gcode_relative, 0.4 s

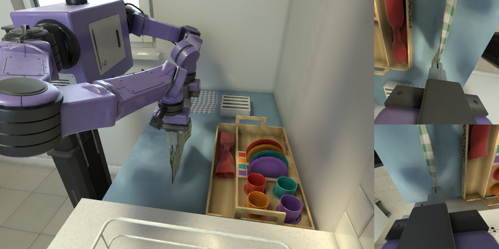R 365 -178 975, -1 -1 -100, 100 0 -1, 2. L 367 30 975, 0 -1 -100, -100 0 0, 2. Base. Camera 512 -716 1405, -16 83 -54, 98 18 -2

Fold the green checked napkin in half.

T1 G91 G1 X46.1 Y47.5 Z1.0 A0.0 B0.0 C0.0 S2.9
T2 G91 G1 X45.8 Y47.6 Z1.9 A0.0 B0.0 C0.0 S3.0
